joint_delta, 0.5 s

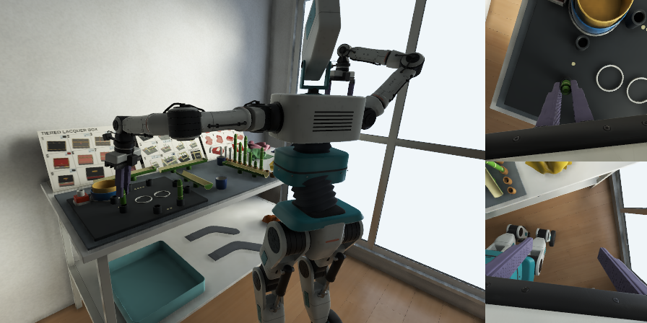R joints 6 133 26 107 -38 102 -149, 300 -323 1225, 0 0 -100, 0 -100 0, 128. L joints 88 121 -95 92 -93 74 26, 180 717 901, 10 14 -99, 82 -58 1, 19. Torso joints 364. Base. Camera -771 600 1285, 90 -34 -28, -34 -94 3

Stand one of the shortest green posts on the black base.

R499500500500500500500500 L499495477496500476502481
